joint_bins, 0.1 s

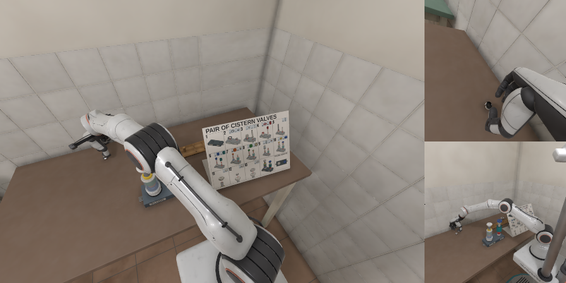R joints -28 55 57 -8 36 -12, 788 420 44, -1 0 -100, 87 49 -1, 17, tips 24 39 155, 24 94 156, 9 62 105, -14 57 94, -30 56 85. Torso joints 519. Base. Camera 17 126 737, 64 -28 -71, -40 -92 0

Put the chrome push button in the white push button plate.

128 129 129 128 125 128 33 128 128 128 128 128 128 128 128 128 128 128 128 128 128 128 128 128 128 128
